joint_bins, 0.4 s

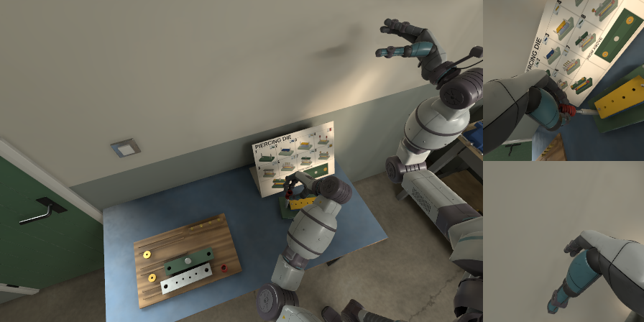R joints 65 39 16 128 23 -91 100, 622 -470 741, 93 36 0, 36 -93 6, 119, tips 21 -14 152, 30 130 154, 6 130 155. L joints 61 3 -61 109 0 -108 20, 622 -153 173, 25 43 -87, -87 49 -1, 19, tips 22 -40 152, 33 -79 154, 9 -79 154. Torso joints 529. Base. Camera 418 318 1156, 41 -37 -83, -71 -71 -3

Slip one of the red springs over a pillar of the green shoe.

128 128 128 128 128 128 128 255 128 128 128 128 128 128 128 128 128 118 133 134 134 129 142 135 8 128 128 128 128 128 128 128 128 128 128 128 128 128
